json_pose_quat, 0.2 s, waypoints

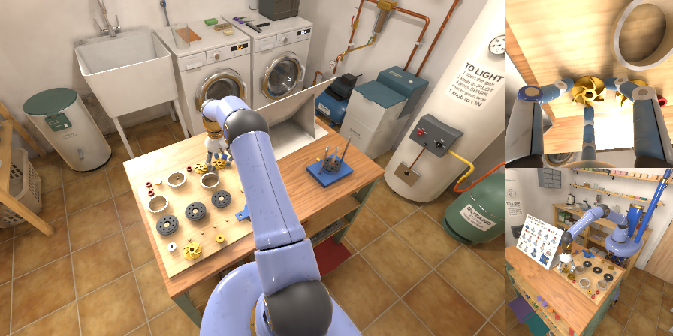R 664 -92 23, 0 1 -100, 58 81 1, 54, tips 0 -35 146, 30 17 147, -31 18 147. Base. Head -29 49. Camera 9 114 754, 58 -32 -75, -48 -88 0
{"arm": {"position": [0.664, -0.092, 0.023], "rotation": [0.000, -0.306, -0.952, -0.006], "gripper": 0.054, "thumb": [0.000, -0.035, 0.146], "index": [0.030, 0.017, 0.147], "middle": [-0.031, 0.018, 0.147]}, "base": [0.000, 0.000, 0.000], "head": [-0.499, 0.849]}

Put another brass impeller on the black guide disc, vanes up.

{"arm": {"gripper": 0.036, "thumb": [0.000, -0.028, 0.145], "index": [0.021, 0.012, 0.144], "middle": [-0.021, 0.013, 0.144]}}
